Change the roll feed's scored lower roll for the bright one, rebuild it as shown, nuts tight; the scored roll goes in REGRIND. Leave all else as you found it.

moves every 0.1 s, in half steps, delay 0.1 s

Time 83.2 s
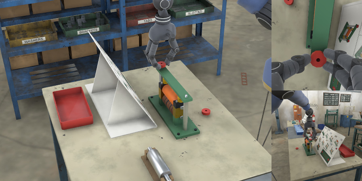C532 R519709634499600501407499462024t500477676i515523677m485524677e540607741

R502494498500452500500e513482499
R502494498502420500500
R502494498502408500500e506492501
R505494497500406500500
R505494497500406500500e506492501
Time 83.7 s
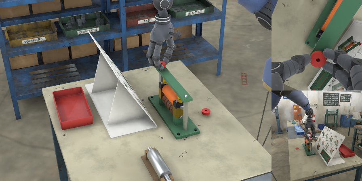C532 R519709635499600501445500417024t500477676i515523677m485524677e542603740

R505494497502406500500
R505494495502406500500e505492497
R507494495500406500500
R507494495500404500500e506492501
R509494496502406500500i500480493
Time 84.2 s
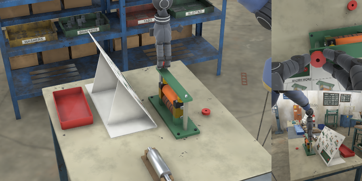C532 R519709635499600500530500405024t500476676i515522677m485523677e544600740

R509494496502408500500e496506501
R509494498502408500500e495510503
R509496498502406500500e502500502
R511496498502406500500e504494499
R511494498502404498500e504494501
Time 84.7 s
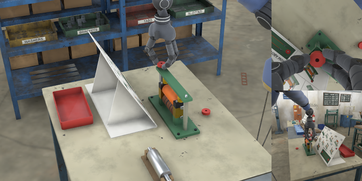C532 R518709634498600501596502472024t500475676i515520677m485521677e545599739

R511494498500404498500t500531486i500482493m500481493e506494501
R510496500500406500500e506494499
R510496500502406500500e506492499
R510494500502404500500e506492499
R510496500500404498500e506494501
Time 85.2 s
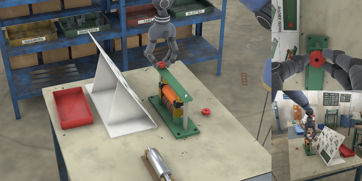C532 R518709634498600501586501550024t500475676i515520677m485521677e547595738

R510496500502406498500e504494499
R510494500502406500500e505492497
R510496500502406500500e506492499
R510496502502406500500e506492499
R510496502502404498500e506492499
